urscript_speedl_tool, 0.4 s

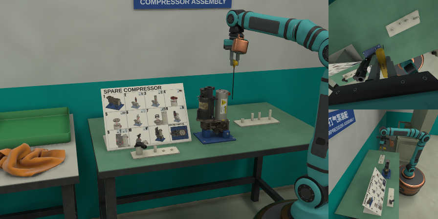R 360 341 1740, 1 100 0, 100 -1 7, 17. Camera 1444, 0 32 95, 100 0 0

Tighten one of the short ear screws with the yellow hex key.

speedl(in_tool([-0.076, -0.201, 0.014, 0.01, 0.02, -0.86]), a=5)
rq_move(255)
